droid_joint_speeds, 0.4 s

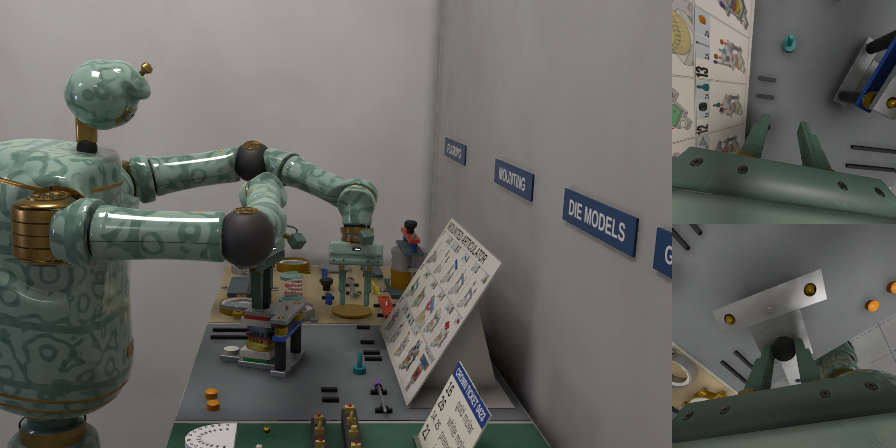R joints 98 11 -86 103 -128 115 78, 408 17 983, -1 0 -100, -42 -91 0, 29. L joints 111 17 -114 65 -85 83 -79, 599 93 963, -2 -19 -98, -100 10 0, 39. Torso joints 294. Base. Camera 441 -1476 1426, 7 98 -19, 100 -7 3

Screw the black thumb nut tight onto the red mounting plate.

[0.00, 0.00, 0.00, 0.02, -0.02, 0.00, 0.04, 0.63, 0.00, 0.00, 0.00, 0.00, 0.00, 0.00, 0.00, 0.65, 0.000, 0.000, 0.000, 0.000]
